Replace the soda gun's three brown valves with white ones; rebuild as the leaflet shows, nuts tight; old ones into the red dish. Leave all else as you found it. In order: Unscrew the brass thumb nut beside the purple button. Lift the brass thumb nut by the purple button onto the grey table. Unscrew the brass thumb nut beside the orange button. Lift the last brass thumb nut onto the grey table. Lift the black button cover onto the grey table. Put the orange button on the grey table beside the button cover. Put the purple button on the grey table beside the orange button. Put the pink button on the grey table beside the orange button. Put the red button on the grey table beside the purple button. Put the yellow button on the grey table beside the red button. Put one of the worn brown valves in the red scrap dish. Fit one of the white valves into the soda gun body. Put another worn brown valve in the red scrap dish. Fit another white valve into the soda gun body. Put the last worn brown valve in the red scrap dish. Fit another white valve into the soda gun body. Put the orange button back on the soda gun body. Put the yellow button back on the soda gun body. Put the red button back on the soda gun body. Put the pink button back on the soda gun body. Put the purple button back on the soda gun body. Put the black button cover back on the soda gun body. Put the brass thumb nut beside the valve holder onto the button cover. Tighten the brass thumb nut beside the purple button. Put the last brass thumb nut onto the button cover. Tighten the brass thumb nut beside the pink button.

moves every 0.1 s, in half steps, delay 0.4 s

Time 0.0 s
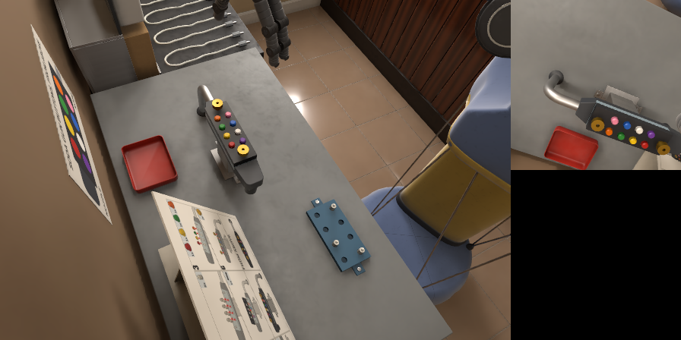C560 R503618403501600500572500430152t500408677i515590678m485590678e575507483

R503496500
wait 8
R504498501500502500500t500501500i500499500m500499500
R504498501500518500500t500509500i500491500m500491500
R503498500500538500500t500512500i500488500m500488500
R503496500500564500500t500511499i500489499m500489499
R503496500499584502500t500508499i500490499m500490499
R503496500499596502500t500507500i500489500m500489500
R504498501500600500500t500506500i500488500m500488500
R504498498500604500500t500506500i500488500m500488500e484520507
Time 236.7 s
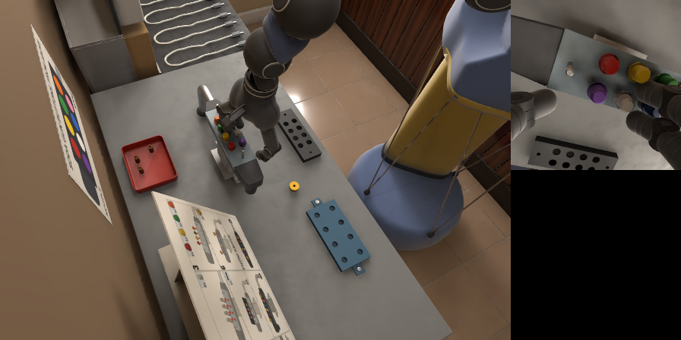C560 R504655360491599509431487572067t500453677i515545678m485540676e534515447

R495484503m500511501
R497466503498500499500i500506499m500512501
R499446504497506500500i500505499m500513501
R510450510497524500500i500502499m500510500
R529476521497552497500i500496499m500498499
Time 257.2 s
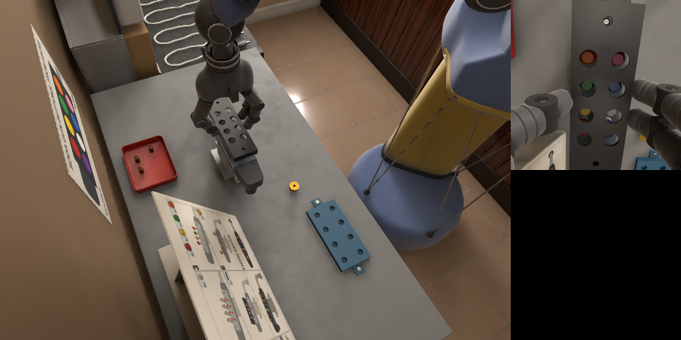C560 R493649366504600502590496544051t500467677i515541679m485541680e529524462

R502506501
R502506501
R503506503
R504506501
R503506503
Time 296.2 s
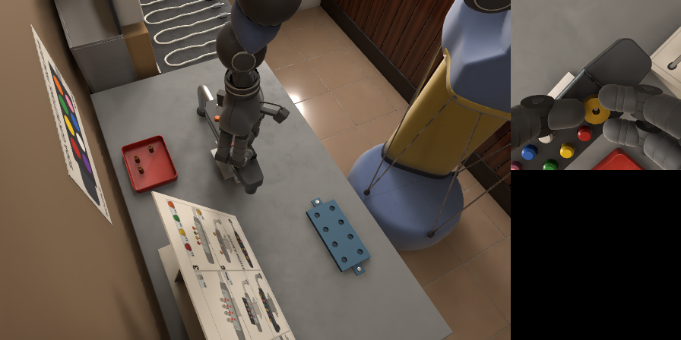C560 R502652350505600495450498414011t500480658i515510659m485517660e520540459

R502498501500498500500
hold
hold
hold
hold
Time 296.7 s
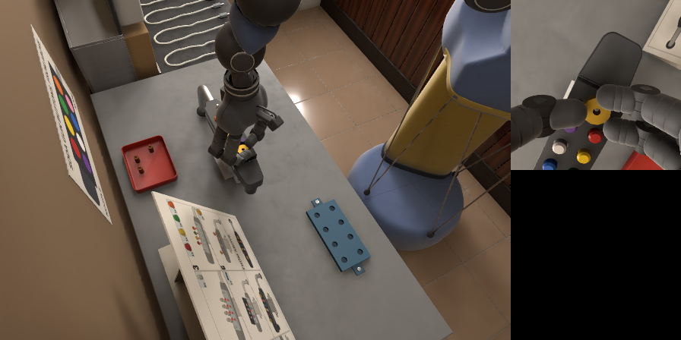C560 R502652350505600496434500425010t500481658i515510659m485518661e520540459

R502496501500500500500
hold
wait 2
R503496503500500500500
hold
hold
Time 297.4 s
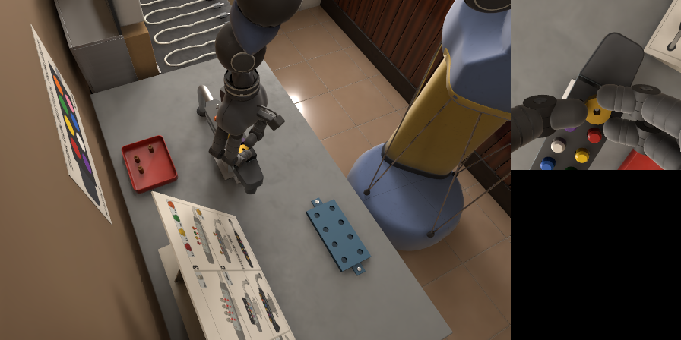C560 R503652350505600496437500423010t500482659i515510659m485518661e520539458

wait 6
Rt500504498i500500499m500492496
R502498501t500501500i500500499m500498499
R502498501497498500500t500499500i500501500m500501500
Rt500497500i500503500m500503500
Rt500496500i500504500m500504500
Rt500494500i500508500m500505500
Rt500497500i500513501m500502500
Rt500499500i500513501m500500499
Ri500506501
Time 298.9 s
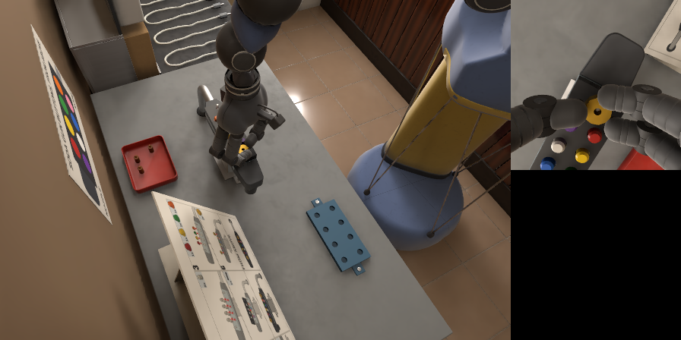C560 R503652350505600495437499422011t500481659i515511659m485519661e520539459

Ri500501500
R503492500i500498500
R503480500
R505468504500494500500e510480498
R508464512502478501500e525450495
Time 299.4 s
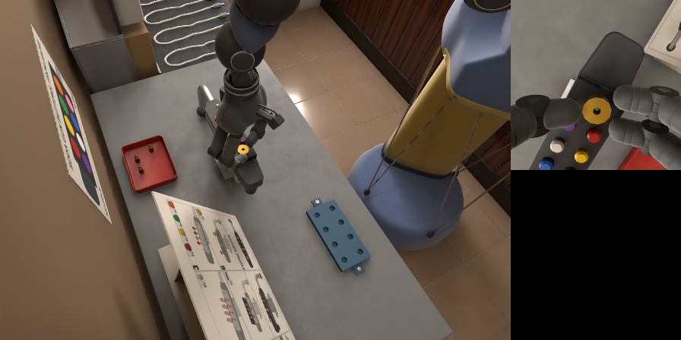C560 R502652350505600495437499422024t500476659i515524660m485522660e520540459

R514470524502458501500e528446500
R522486549500432503500e522466523
R527508571500414503500e515488545
R528524590500406503500e514496555
R525532595502402504500
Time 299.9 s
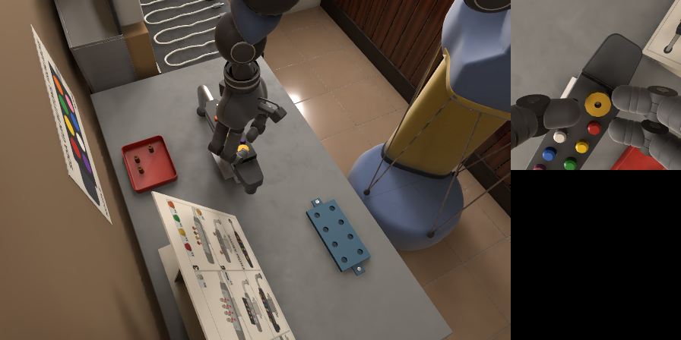C560 R503648351505600496443499418023t500477659i515522660m485522660e523534459

R523538596502402504500
R517540594502402504500
R508544592500404503500e522490552
R502546589500406503500e523486545
R497550586500408503500e521488538
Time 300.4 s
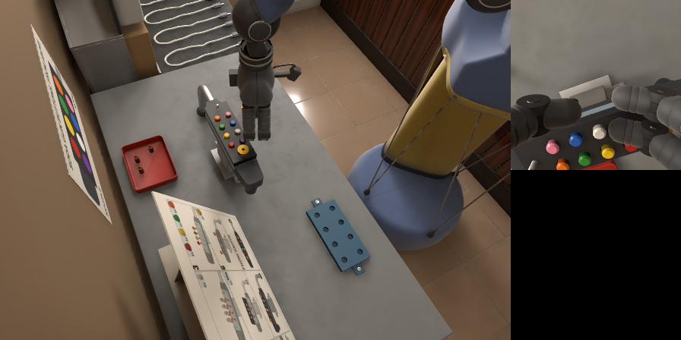C560 R509651369504600499514499401023t500477659i515522660m485522660e529528472

R491550578500410503500e518492532
R485552573497412503500e515496525
R481554564499416502500
R480550553499424502500
R480546540499436502500
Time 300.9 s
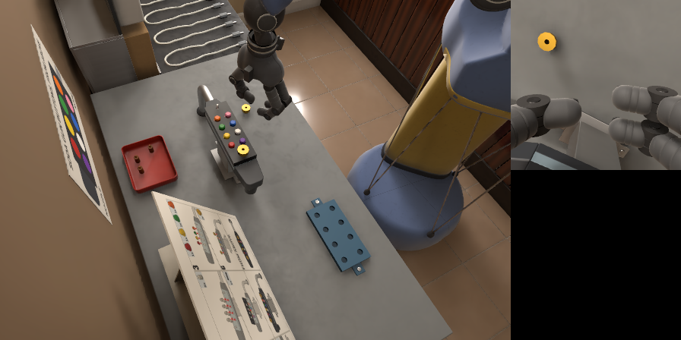C560 R510663393502600501584499446023t500477659i515522660m485522660e535525486

R486536527499456502500
R493530515499476502500
R497518507499490502500
hold
R502498501
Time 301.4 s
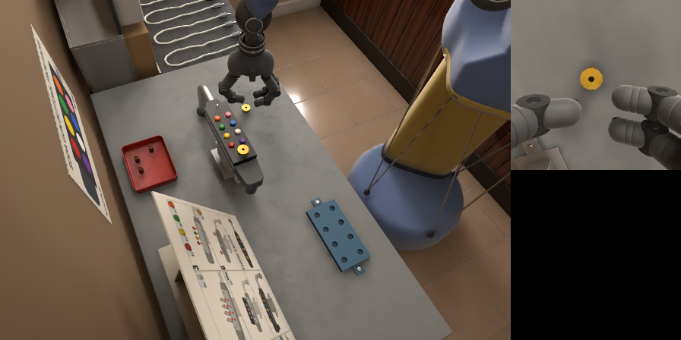C560 R505677408501600500599499514023t500477659i515522660m485522660e537525490

hold
hold
R503510500
R504524501
R503526503
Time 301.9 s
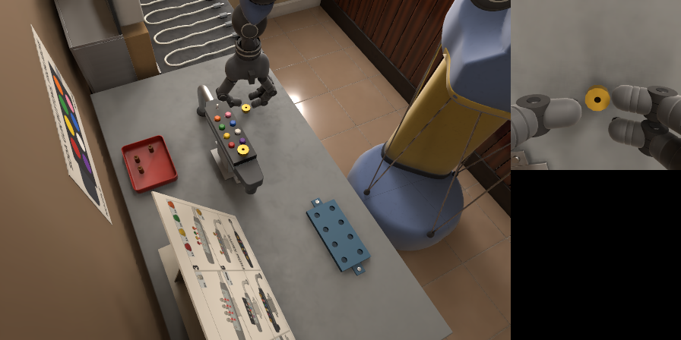C560 R503682410500600500597500525023t500477659i515522660m485522660e536526490

R502518501502500501500
hold
R503500500
hold
hold
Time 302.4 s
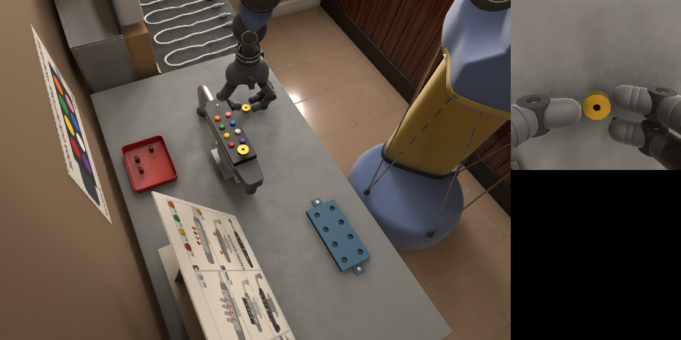C560 R503687410500600500597500525023t500477659i515522660m485522660e533530489

hold
hold
R502498501
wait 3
Rt500505500i500495500m500495500
hold
Rm500495500
Rt500503500i500495500m500495500
Rt500498500i500495500m500495500
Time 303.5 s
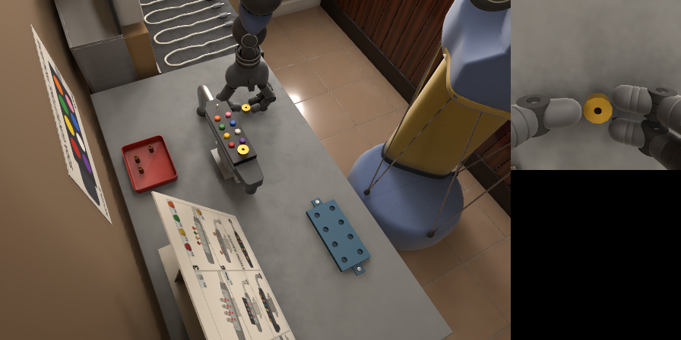C560 R503688410500600500597500525023t500477659i515522660m485522660e533530489

Rt500500499i500499500m500499499
Rt500503497i500498498m500498498
Rt500507496i500497497m500497497
R502490501t500507496i500496497m500495497
R502478501t500507497i500494497m500494497
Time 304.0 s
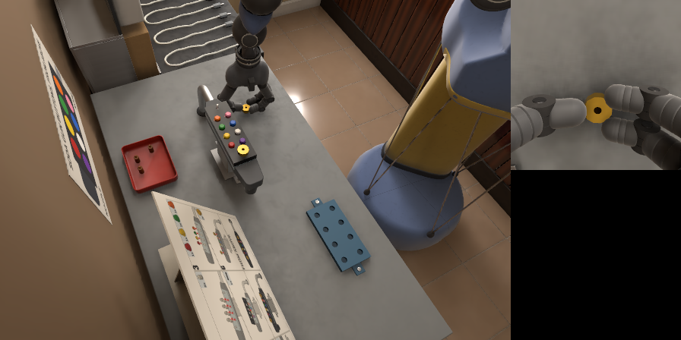C560 R503688410500600500597500525013t500480659i515516660m485515661e533530489

R503468500500488500500m500493497
R507462498500466500500
R508454494499440502500
R509444486500418500500e526452480
R506434479500402500500e530444470
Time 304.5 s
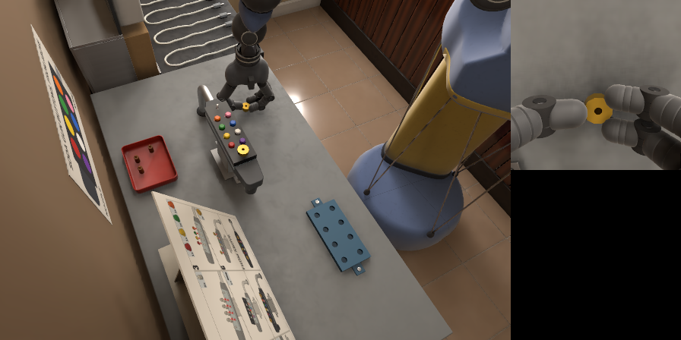C560 R503686410500600500597500526012t500481657i515516660m485516660e534529489

R500430472500398500500
R494430467500396500500
R488432464500396500500
R479434460500396500500
R473434454500396500500e522454441
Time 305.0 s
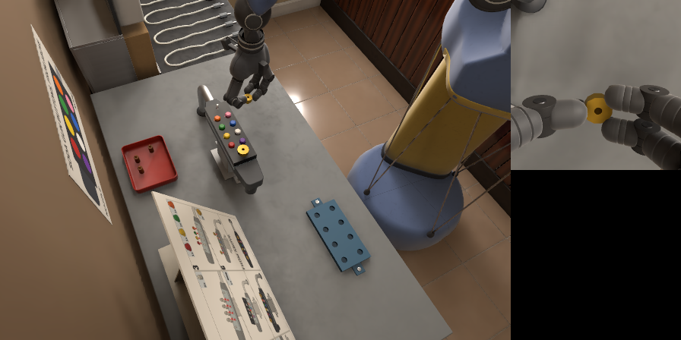C560 R504673406500600500560500580012t500481658i515516660m485516660e541518485

R467438452500398500500e522458432
R461440450500398500500e520462428
R458448450499404502500e502484447
R460456454497414500500e477516481
R465472464498430499500e465532495
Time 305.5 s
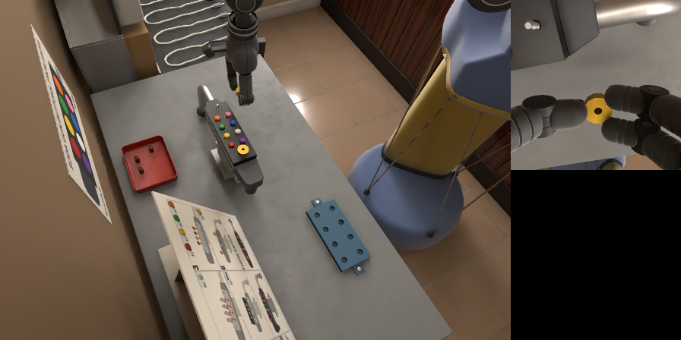C560 R499656396500600500471499596012t500481658i515516660m485516660e548504473

R470484473500444500500e475522480
R481496482499462502500e486510470
R493508489499482502500e486510479
R501512498e484516492
hold
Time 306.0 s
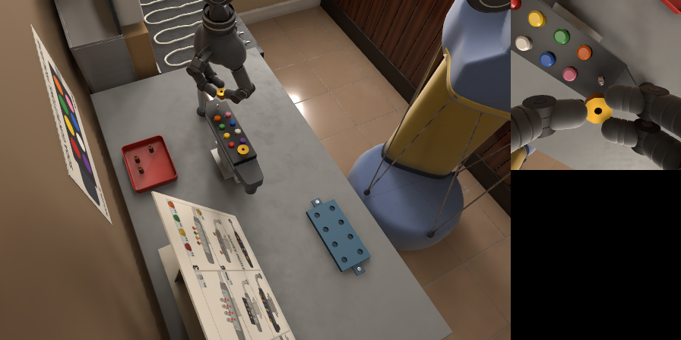C560 R488646384501600500413501549012t500481658i515516660m485516660e548501463

hold
hold
hold
hold
Rt500506498i500493496m500493496
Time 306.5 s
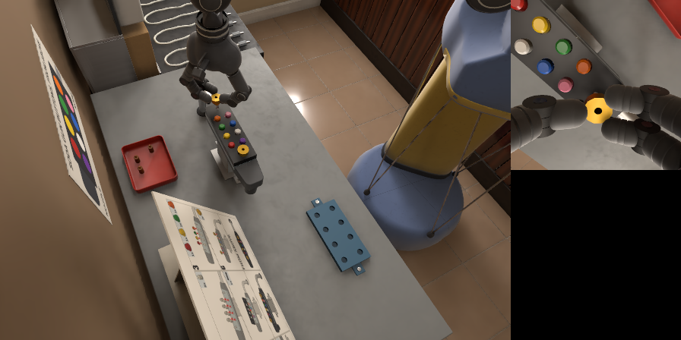C560 R486648382500600500407500538012t500481658i515516660m485516660e547502460

R502498501503500503500
R504500501503500505500
R506502499503500505500
R504502501502500504500
R504502501
R504502501
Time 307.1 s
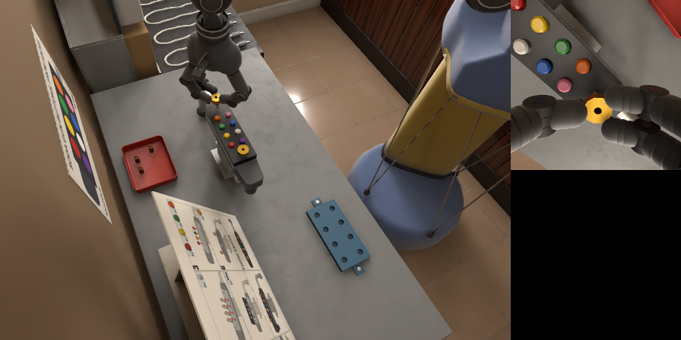C560 R486648382499600501408499538012t500481658i515516660m485516660e547502459

R503504503
R503504503
R503506500
R503506500
R504504501
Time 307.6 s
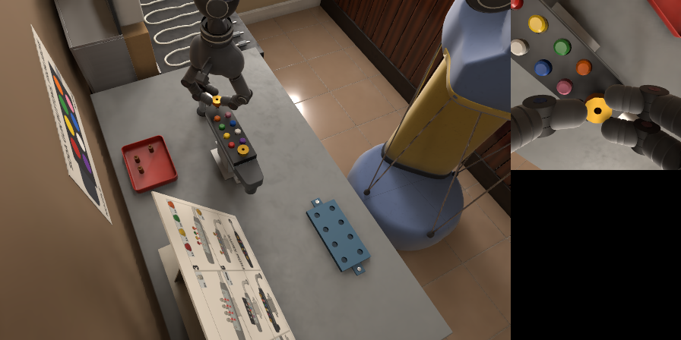C560 R486650382497600502408496538012t500481658i515516660m485516660e547501457

hold
R503496503
Rt500505498i500495497
hold
R503496500
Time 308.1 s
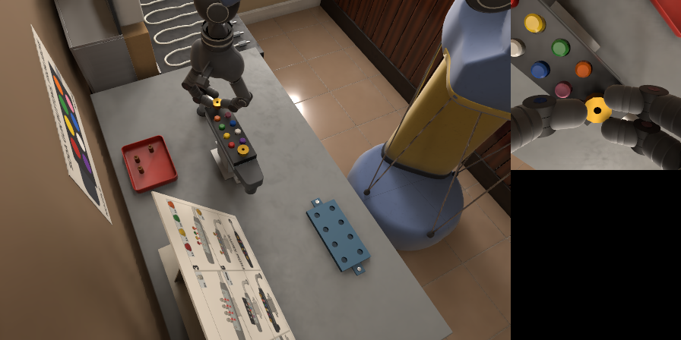C560 R486652382497600502408496538012t500481658i515516659m485516660e546502457

Rm500494496
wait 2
R503496500499518502500
R502498501499542502500
R502498501499570502500t500506498i500494497m500493496
R502498501497592500500
R503498503496600502500
R503498503497604503500
R504498501497606503500
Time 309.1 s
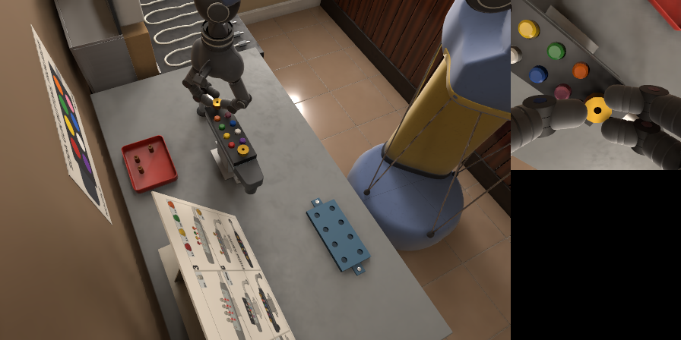C560 R486652382497600502417496556012t500481658i515516659m485516660e544505460

R504498501496604502500
R504498501496604502500
R506498502496604502500
R504498501497604503500
R504498501496604502500
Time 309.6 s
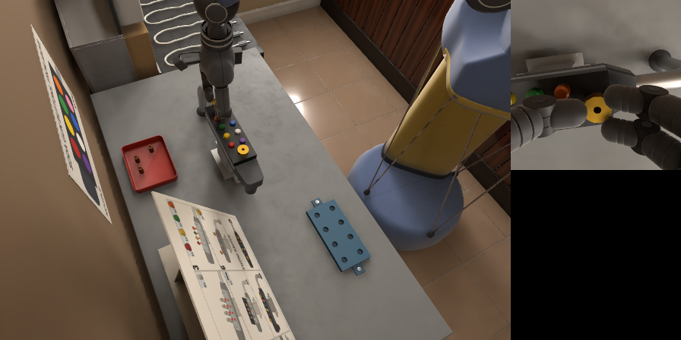C560 R486652382497600502484497599012t500481658i515516660m485516660e539512466

R504498501497606500500
R504498501497606500500
R504498501496604502500
R506498499497602503500e480538512
R506498499496604502500
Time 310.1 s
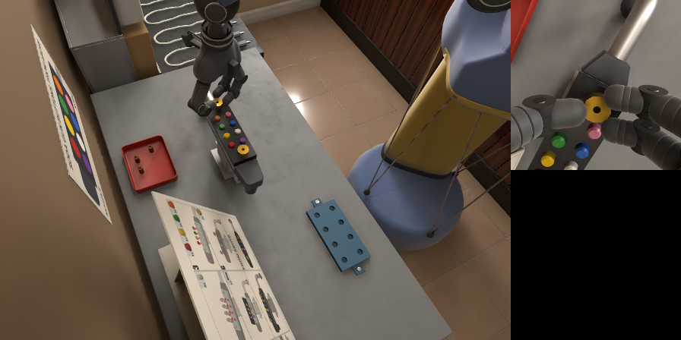C560 R486652382496600502570501572012t500481659i515515660m485515660e533522474

R506498499497604500500
R504498501496604502500
R504498501496604502500
R504498501496602502500e483536505
R506498499497600500500
